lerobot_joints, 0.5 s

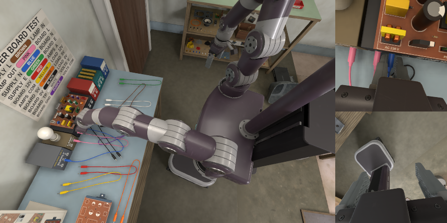R joints 52 -2 10 144 0 27 -31, 189 -354 225, 0 0 -100, -35 -94 0, 94. L joints 4 80 1 48 -11 23 17, 720 252 47, 48 11 -87, 21 -98 0, 17. Torso joints 759. Base. Camera 194 350 872, 15 -42 -90, -92 -39 4
{"right_j1.pos": 51.9, "right_j2.pos": -1.7, "right_j3.pos": 10.0, "right_j4.pos": 144.1, "right_j5.pos": -0.3, "right_j6.pos": 27.5, "right_j7.pos": -31.3, "right_grip.pos": 100, "left_j1.pos": 4.1, "left_j2.pos": 79.9, "left_j3.pos": 0.6, "left_j4.pos": 47.8, "left_j5.pos": -10.9, "left_j6.pos": 22.6, "left_j7.pos": 17.3, "left_grip.pos": 19, "t1.pos": 759.0, "forward.pos": 0.0, "left.pos": 0.0, "turn_left.pos": 0.0}

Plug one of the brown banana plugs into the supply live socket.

{"right_j1.pos": 52.1, "right_j2.pos": -1.8, "right_j3.pos": 10.0, "right_j4.pos": 144.2, "right_j5.pos": -0.2, "right_j6.pos": 27.4, "right_j7.pos": -31.6, "right_grip.pos": 100, "left_j1.pos": 5.0, "left_j2.pos": 66.1, "left_j3.pos": 5.7, "left_j4.pos": 62.4, "left_j5.pos": -11.6, "left_j6.pos": 17.9, "left_j7.pos": 17.9, "left_grip.pos": 20, "t1.pos": 759.0, "forward.pos": 0.1, "left.pos": 0.0, "turn_left.pos": 0.0}
